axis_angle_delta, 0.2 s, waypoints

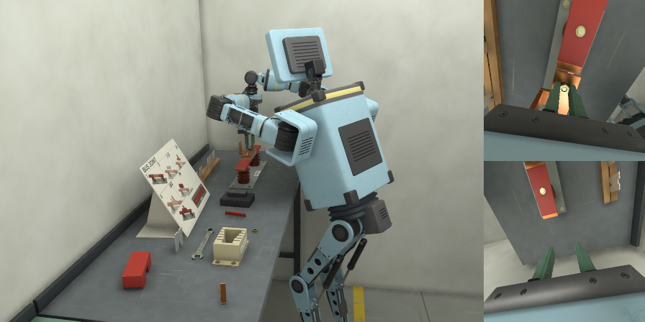R 612 -159 247, 1 1 -100, 86 52 1, 38. L 470 15 135, 0 -1 -100, -83 -56 0, 17. Base. Camera -1003 1587 724, 67 -68 -29, -72 -69 -4

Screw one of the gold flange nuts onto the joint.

right position: 0.0 0.1 0.0
left position: 0.0 0.2 0.0; rotation: 0.01 -0.01 -1.00 29.0; gripper: 1.6
base: 0.0 0.0 0.0
